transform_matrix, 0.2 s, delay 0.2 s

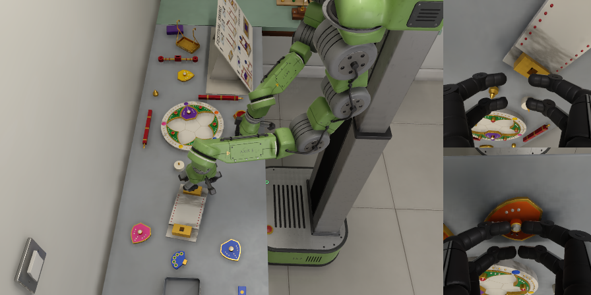R 292 18 10, 24 -1 -97, -1 100 -1, 11, tips 18 -14 130, 18 12 130, -18 8 128, -18 -9 128. L 431 226 68, 11 -22 -97, 90 44 0, 26, tips 18 21 130, 18 -21 131, -18 -20 131, -18 20 130. Base. Camera 331 933 1269, 2 -58 -82, -100 -4 0
right matrix: -0.971 -0.005 0.239 0.292 -0.007 1.000 -0.005 0.018 -0.239 -0.007 -0.971 0.010; gripper: 0.011; thumb: 0.018 -0.014 0.130; index: 0.018 0.012 0.130; middle: -0.018 0.008 0.128; ring: -0.018 -0.009 0.128
left matrix: -0.429 0.897 0.109 0.431 0.871 0.442 -0.216 0.226 -0.242 0.003 -0.970 0.068; gripper: 0.026; thumb: 0.018 0.021 0.130; index: 0.018 -0.021 0.131; middle: -0.018 -0.020 0.131; ring: -0.018 0.020 0.130
base: 0.000 0.000 0.000

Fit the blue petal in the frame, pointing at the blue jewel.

right matrix: -0.971 0.017 0.237 0.295 0.015 1.000 -0.011 0.016 -0.238 -0.007 -0.971 0.024; gripper: 0.000; thumb: 0.018 -0.012 0.130; index: 0.018 0.009 0.130; middle: -0.018 0.008 0.129; ring: -0.018 -0.009 0.129
left matrix: -0.452 0.885 0.114 0.426 0.859 0.466 -0.213 0.238 -0.242 0.001 -0.970 0.075; gripper: 0.025
